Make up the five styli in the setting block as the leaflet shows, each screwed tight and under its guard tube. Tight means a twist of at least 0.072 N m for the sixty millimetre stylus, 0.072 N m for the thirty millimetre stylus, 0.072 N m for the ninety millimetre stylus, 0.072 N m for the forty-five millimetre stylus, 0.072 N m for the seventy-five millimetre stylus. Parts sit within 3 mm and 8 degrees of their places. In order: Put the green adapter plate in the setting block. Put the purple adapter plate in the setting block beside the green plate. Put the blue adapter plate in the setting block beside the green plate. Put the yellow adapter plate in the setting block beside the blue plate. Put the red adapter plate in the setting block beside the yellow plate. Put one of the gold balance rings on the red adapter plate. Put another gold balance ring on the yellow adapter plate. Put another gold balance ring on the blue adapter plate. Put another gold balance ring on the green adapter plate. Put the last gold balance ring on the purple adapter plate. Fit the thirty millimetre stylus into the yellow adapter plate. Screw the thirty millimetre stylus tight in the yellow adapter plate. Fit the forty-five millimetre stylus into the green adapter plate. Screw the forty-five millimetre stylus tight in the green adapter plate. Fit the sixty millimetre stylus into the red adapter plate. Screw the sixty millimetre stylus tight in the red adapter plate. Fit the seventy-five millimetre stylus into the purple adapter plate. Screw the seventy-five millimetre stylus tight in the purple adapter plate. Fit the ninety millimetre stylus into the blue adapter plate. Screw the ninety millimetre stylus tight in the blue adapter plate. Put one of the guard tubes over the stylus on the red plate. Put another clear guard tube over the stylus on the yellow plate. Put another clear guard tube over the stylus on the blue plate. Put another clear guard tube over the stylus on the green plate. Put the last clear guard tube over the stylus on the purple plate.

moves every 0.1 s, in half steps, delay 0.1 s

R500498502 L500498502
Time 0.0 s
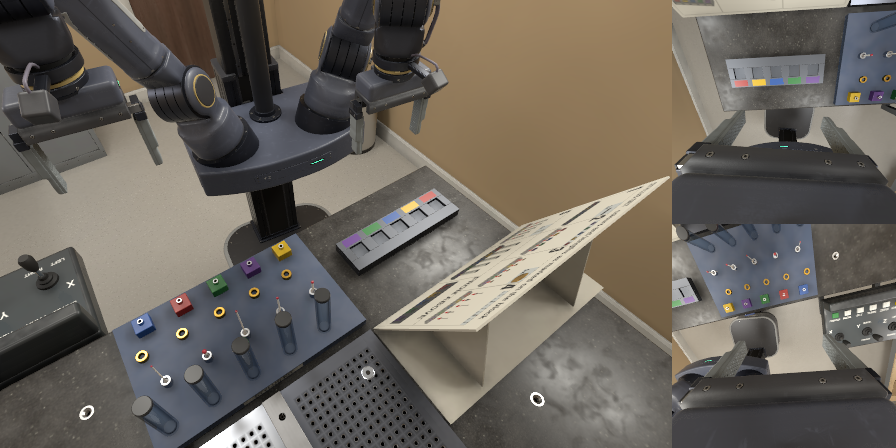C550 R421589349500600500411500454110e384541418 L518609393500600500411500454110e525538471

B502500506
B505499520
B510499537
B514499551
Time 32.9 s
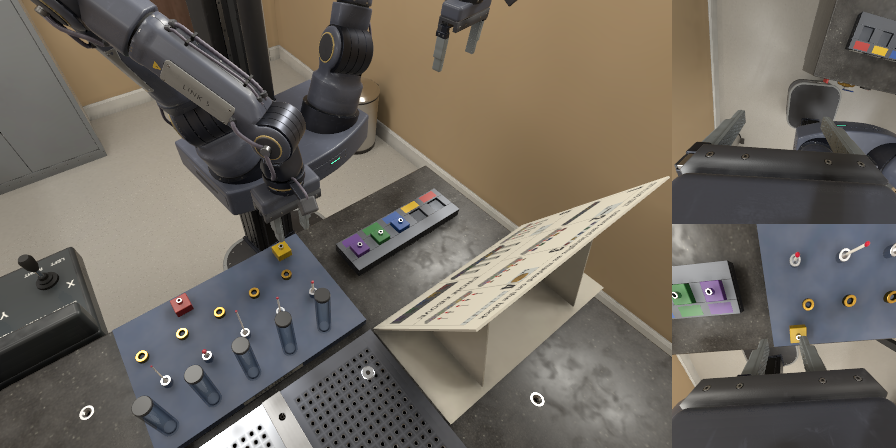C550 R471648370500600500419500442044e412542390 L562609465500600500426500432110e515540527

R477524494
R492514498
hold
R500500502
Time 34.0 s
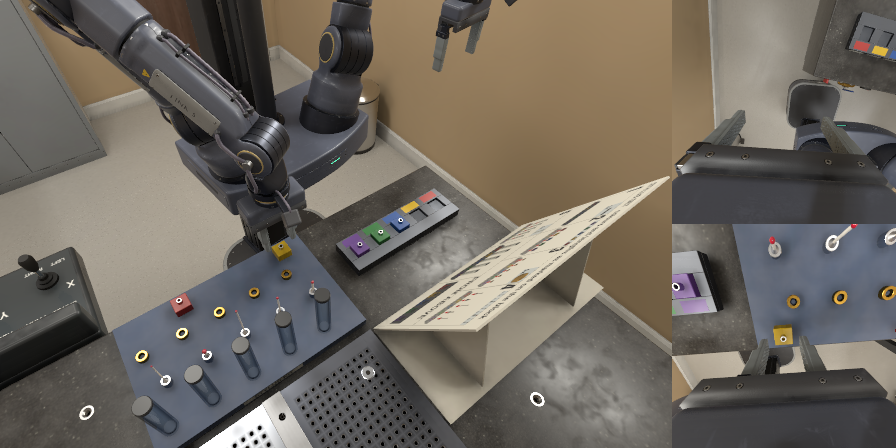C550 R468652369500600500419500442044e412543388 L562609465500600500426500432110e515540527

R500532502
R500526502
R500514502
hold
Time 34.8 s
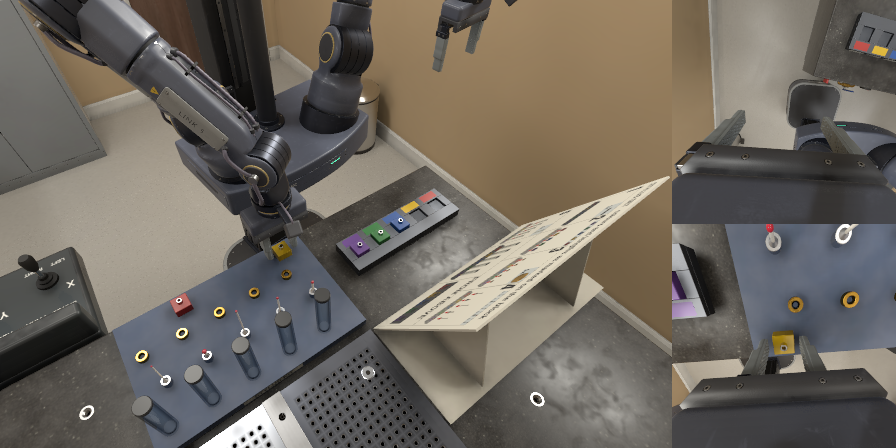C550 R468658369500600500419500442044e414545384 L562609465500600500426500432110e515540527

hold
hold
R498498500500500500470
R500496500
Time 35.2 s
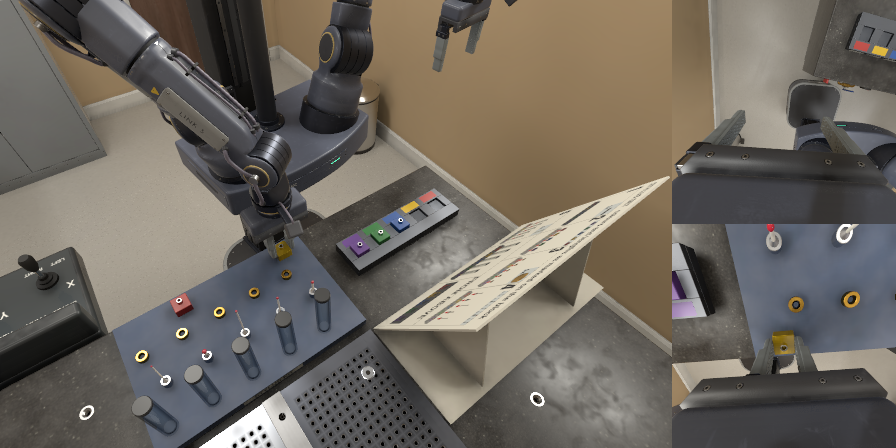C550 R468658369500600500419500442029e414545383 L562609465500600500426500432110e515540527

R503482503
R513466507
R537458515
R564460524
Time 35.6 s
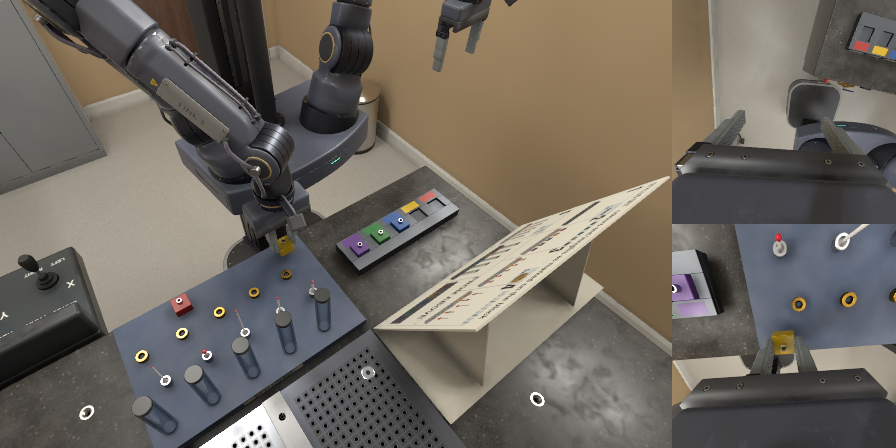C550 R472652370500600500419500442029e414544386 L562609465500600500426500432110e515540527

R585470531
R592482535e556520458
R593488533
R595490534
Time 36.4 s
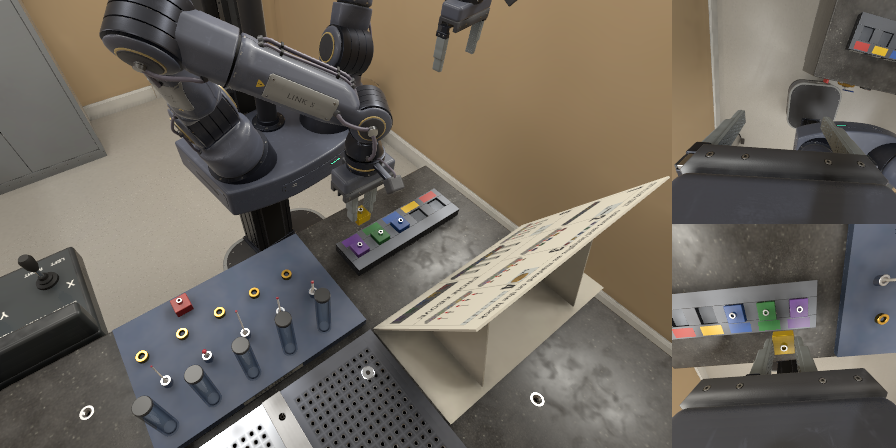C550 R513646384499600500419499442029e444552375 L562609465500600500426500432110e515540527

R592494535e581530499
R592496535e581534504
R587506532e578534509
R576516527
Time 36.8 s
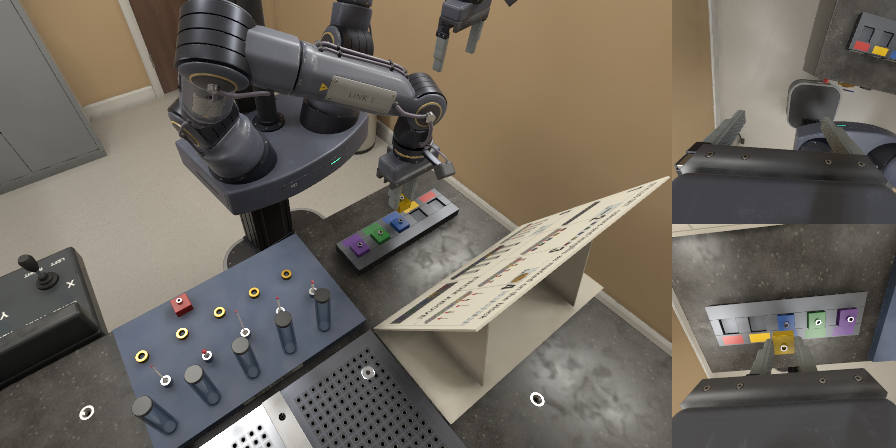C550 R534646392499600500419499442029e463560376 L562609465500600500426500432110e515540527

R547526518
R520528509
R506518501
R500506500
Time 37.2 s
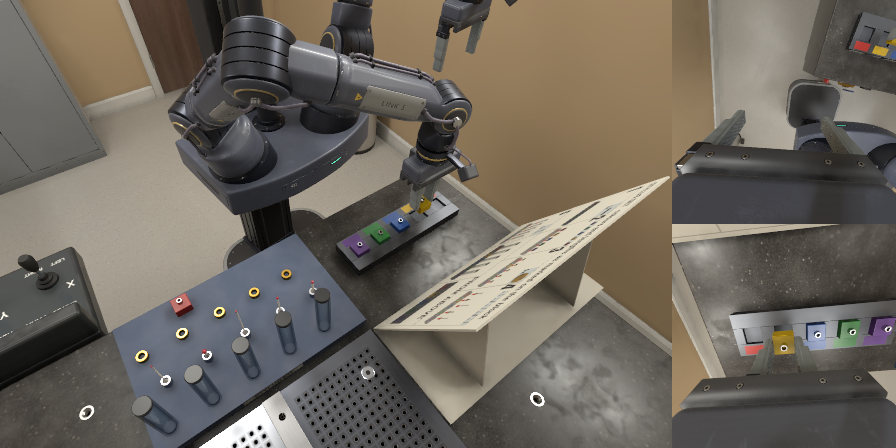C550 R541651394499600500419499442029e470564377 L562609465500600500426500432110e515540527

hold
hold
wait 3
R496498501
hold
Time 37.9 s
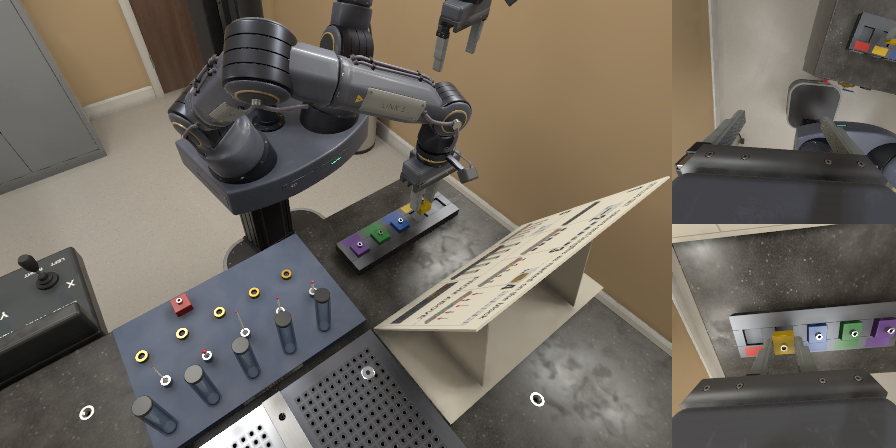C550 R541652394500600500419500442029e470564377 L562609465500600500426500432110e515540527

hold
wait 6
R496512499
R496526499
R496526501
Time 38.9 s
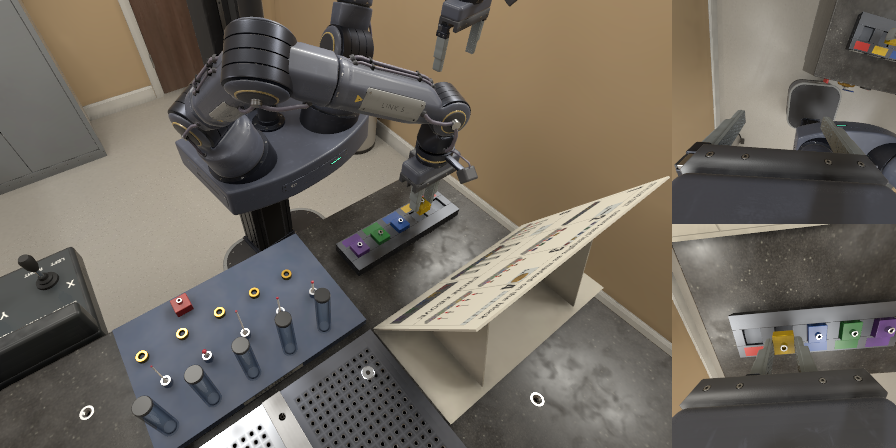C550 R541654394499600500419500442029e471565376 L562609465500600500426500432110e515540527

R498520501
R498514500
R498512500
hold
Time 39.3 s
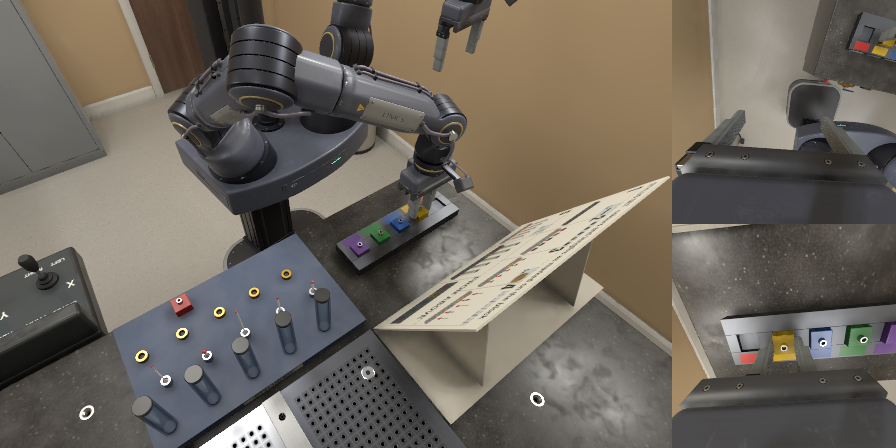C550 R541658394500600500419500442029e472566376 L562609465500600500426500432110e515540527

hold
R498500500
hold
R498500500500500498510
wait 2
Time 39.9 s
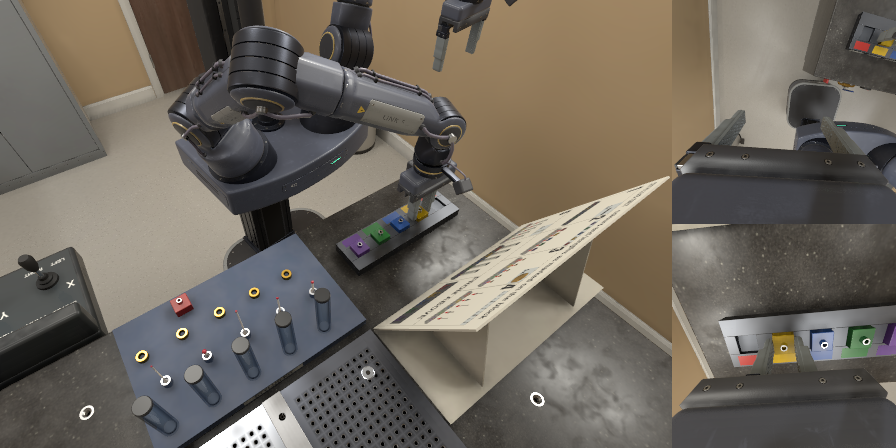C550 R541659394500600500419500442029e472566376 L562609465500600500426500432110e515540527

hold
R498494501
R498476501
R494454500500500500505
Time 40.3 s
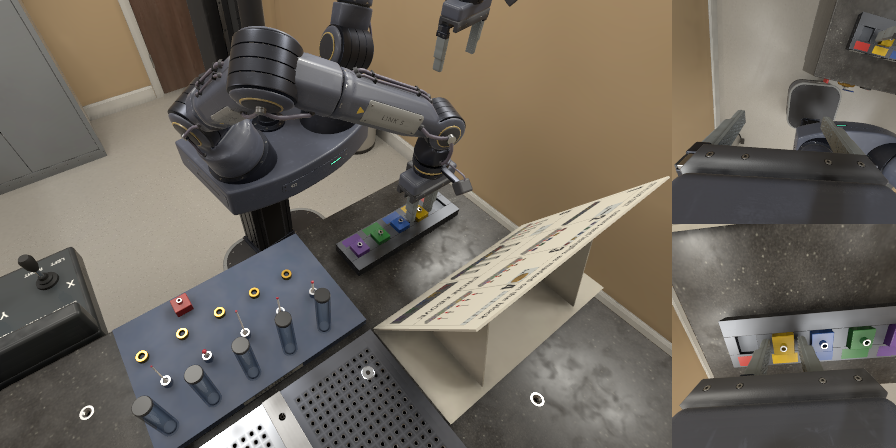C550 R541658394500600500419500442039e471565376 L562609465500600500426500432110e515540527

R479430493e465472500
R461418482e444464494
R434434467
R410458457
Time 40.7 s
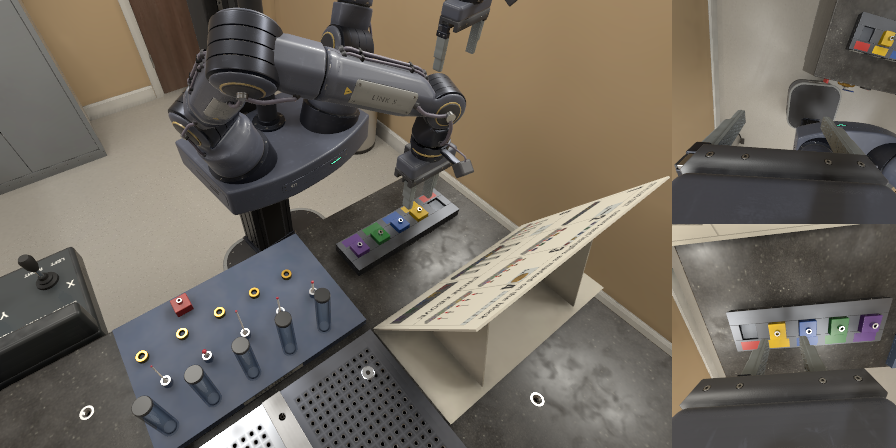C550 R535643391501600500419501442044e459558376 L562609465500600500426500432110e515540527

R400482453
R397494452
R397500452
R395502451e408478506
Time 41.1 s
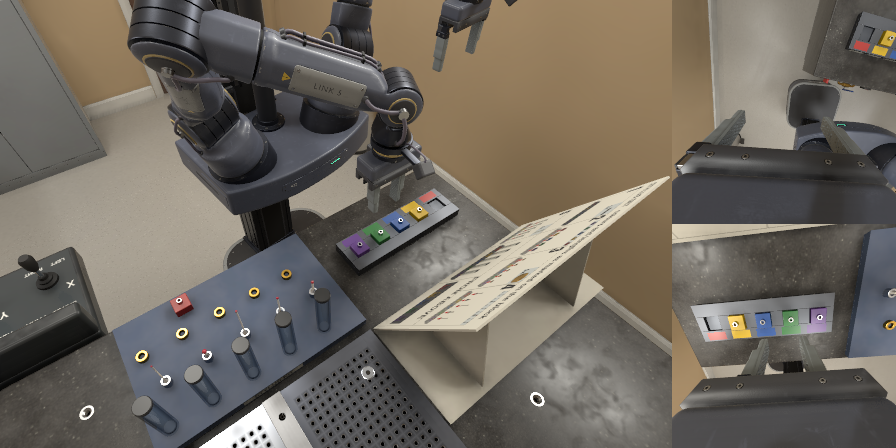C550 R513640381501600500419501442044e438550376 L562609465500600500426500432110e515540527

R399504452
R399504450
R397504450
R399502452
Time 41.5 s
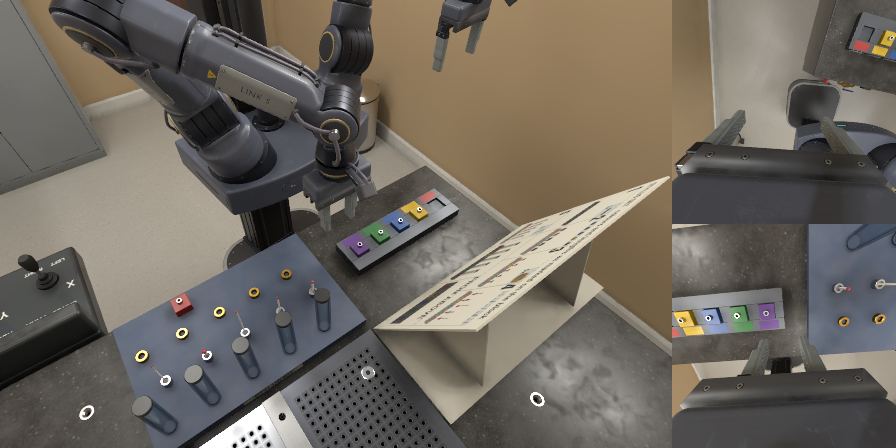C550 R491641370501600500419501442044e420545381 L562609465500600500426500432110e515539527

R399502452
R397502452
R399504452
R397504452
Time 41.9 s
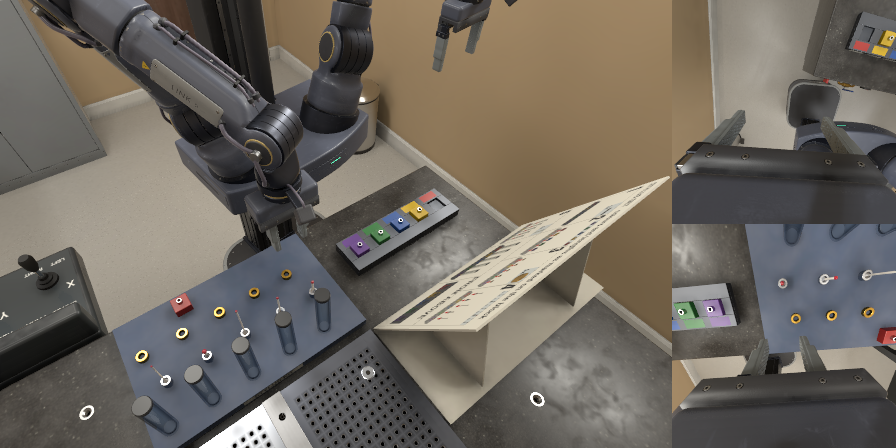C550 R469642360501600501419501442044e409541392 L562609465500600500426500432110e515539527

R399502452
R399502452
R399504450
R399508452
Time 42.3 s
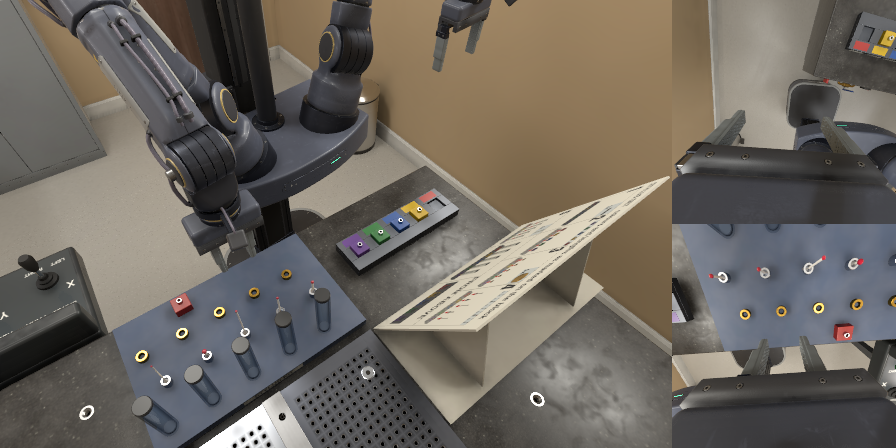C550 R447642349501600501418501442044e406539399 L562609465500600500426500432110e515539527

R402516455
R414524458
R443532473
R472534489
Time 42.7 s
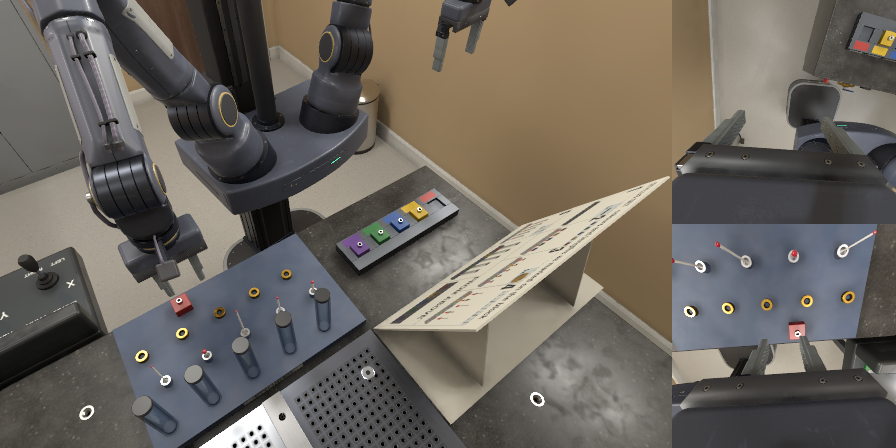C550 R427647339501600501418501442044e404541396 L562609465500600500426500432110e515539527

R490522498
R498510500
hold
hold
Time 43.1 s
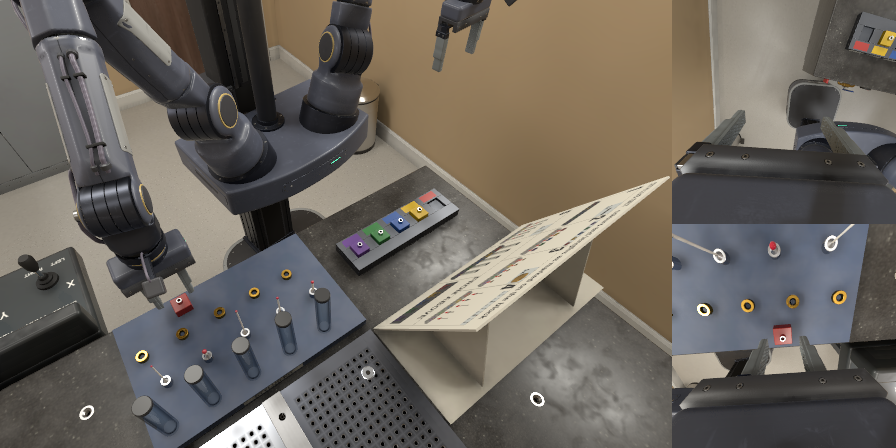C550 R425651338500600500419500442044e404542394 L562609465500600500426500432110e515539527

hold
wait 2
R503500503
hold
hold
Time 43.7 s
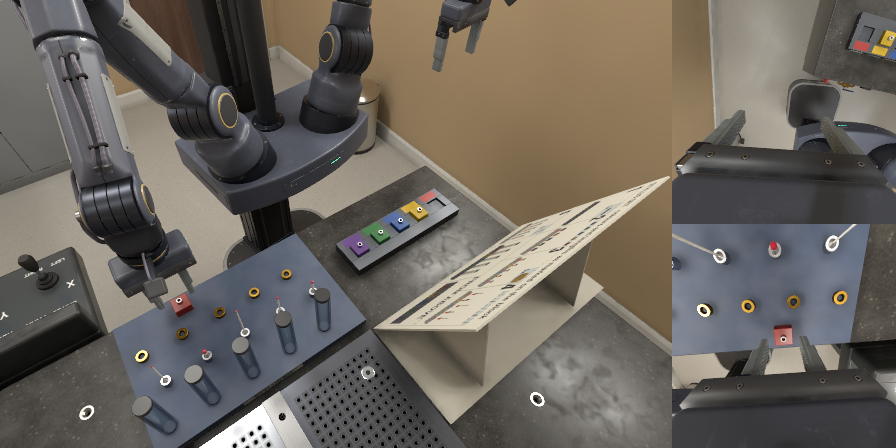C550 R426651338500600500419500442044e404542394 L562609465500600500426500432110e515539527

hold
R501512502
R501528502
R501532502e491514479
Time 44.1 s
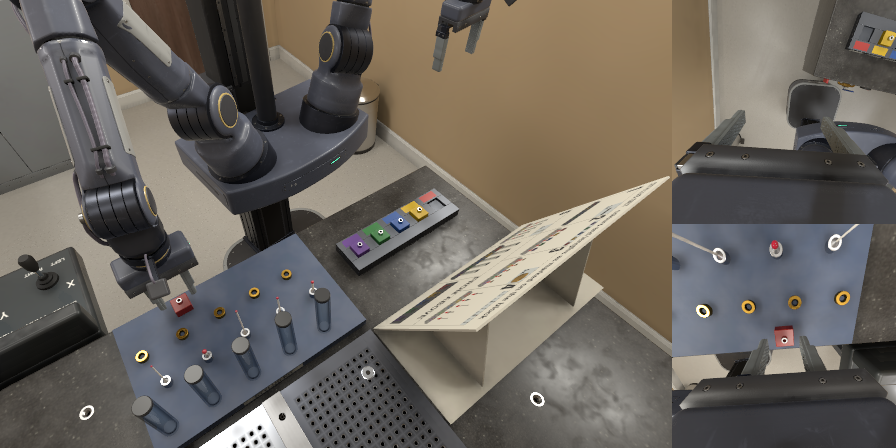C550 R426654339500600500419500442044e404543392 L562609465500600500426500432110e515539527

R500526502
R498516501
hold
hold
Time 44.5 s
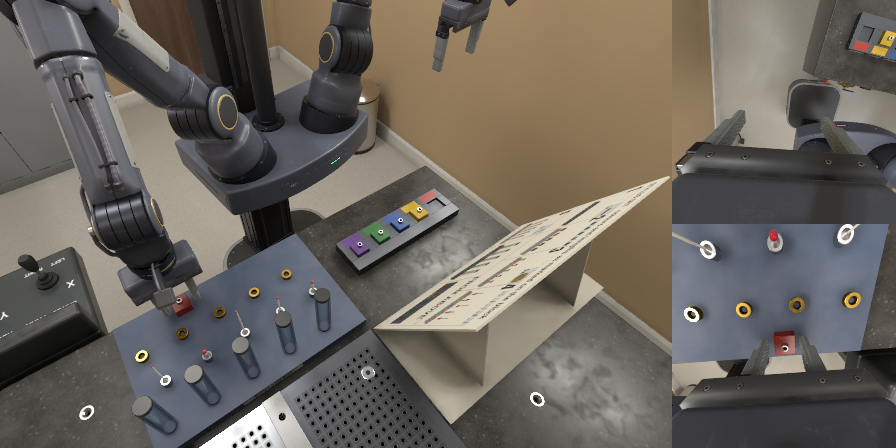C550 R426658339500600500419500442044e403545389 L562609465500600500426500432110e515540527

R500498502498500500460
R500498502498500500460
R500498502500500500460
hold
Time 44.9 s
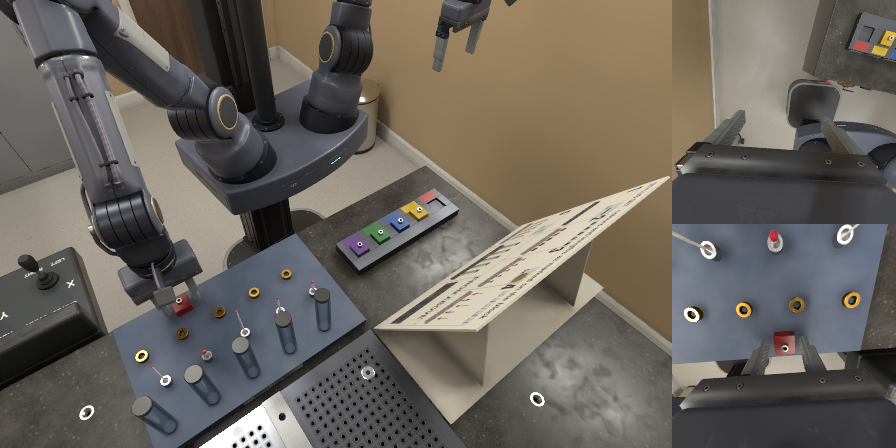C550 R426658339500600500419500442039e403545390 L562609465500600500426500432110e515540527

R500498502500500500461
hold
R500496502
R505480503
R517464508
